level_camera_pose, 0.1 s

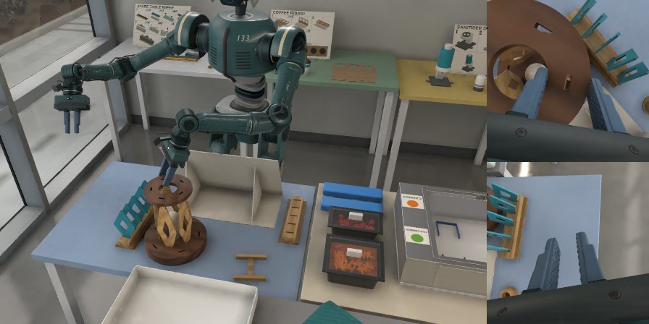R -617 741 1324, 2 77 -64, -100 1 -2, 21. L -268 810 1123, -41 90 -17, -38 1 93, 46. Base. Camera 1055, -1 56 83, 100 2 0
R346685581502577436400501498021 L433702531459590483462501593046 B500500500

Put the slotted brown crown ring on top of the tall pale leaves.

L433703531459590482462501593036
